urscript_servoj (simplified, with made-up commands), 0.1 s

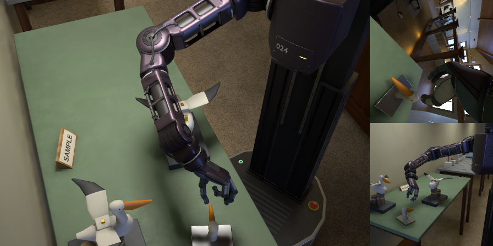R joints 74 28 -92 82 117 -47 -103, 507 41 944, 38 33 -86, -64 77 1, 36, tips 13 15 104, 20 64 105, 6 64 105, -8 34 56, -18 33 50. Torso joints 731. Base. Camera 977 308 1875, -51 -40 -76, -62 79 0
servoj([1.2906, 0.4830, -1.6122, 1.4378, 2.0415, -0.8185, -1.8019])
rq_move(141)
set_thumb([0.013, 0.015, 0.104])
set_index([0.020, 0.064, 0.105])
set_middle([0.006, 0.064, 0.105])
set_ring([-0.008, 0.034, 0.056])
set_little([-0.018, 0.033, 0.050])
set_torso([0.731])
set_base([0.000, 0.000, 0.0000])

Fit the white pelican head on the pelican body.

servoj([1.2783, 0.4815, -1.6030, 1.4286, 2.0336, -0.8359, -1.8199])
rq_move(136)
set_thumb([0.013, 0.014, 0.104])
set_ring([-0.008, 0.034, 0.055])
